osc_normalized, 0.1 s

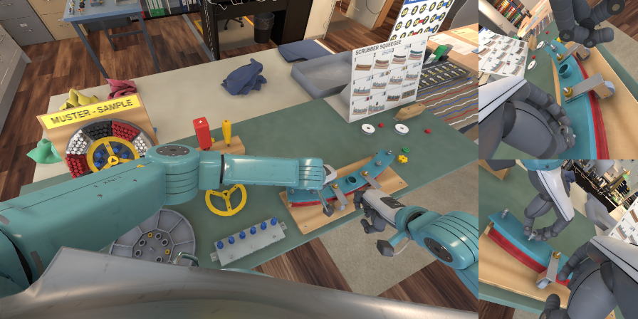R 326 -286 129, 0 0 -100, 98 18 0, 13, tips 17 27 106, 17 67 108, 7 44 74. L 419 -192 86, 5 -1 -100, -71 70 -4, 8, tips 16 -34 124, 24 -57 125, 6 -58 125. Base. Camera 101 10 652, 57 8 -82, 14 -99 0

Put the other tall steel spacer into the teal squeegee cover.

[0.000, 0.000, 0.000, 0.000, 0.000, 0.000, 0.72, 0.000, 0.000, 0.000, 0.000, 0.000, 0.000, 0.000, 0.000, 0.000, 0.000, 0.000, -0.027, 0.000, 0.000, 0.000, 1.00, -0.002, 0.011, 0.003, 0.000, 0.000, 0.000, 0.000, 0.000, 0.000, 0.000, 0.000, 0.000]
